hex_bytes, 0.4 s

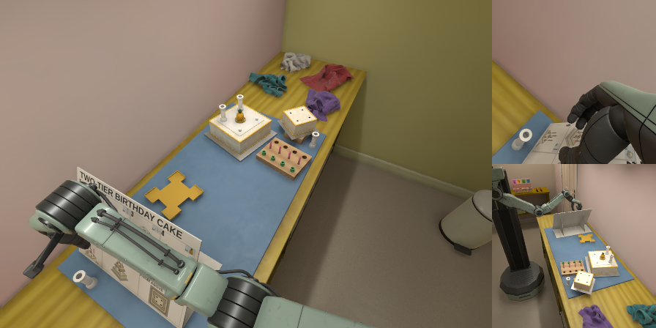R -427 558 243, -7 100 4, -92 -8 40, 42, tips 20 26 148, 30 87 150, 8 87 149, -13 48 79. Base. Camera 790, 0 75 66, 100 1 0

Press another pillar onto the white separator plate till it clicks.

9FB85CBDA84A814767A2D800800800800800800800800800800800800800800800
